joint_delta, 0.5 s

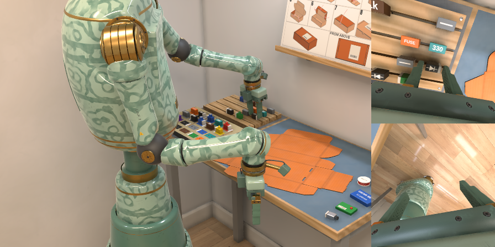R joints 6 -2 14 100 130 130 119, 361 -308 58, 0 0 -100, 0 -100 0, 110. L joints 21 38 -27 73 66 -90 74, 436 408 23, 8 5 -100, 61 -79 1, 41. Torso joints 478. Base. Camera 248 -1554 927, -5 90 -43, 100 2 -7

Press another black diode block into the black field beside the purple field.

L500495498489492512491460 B500500500
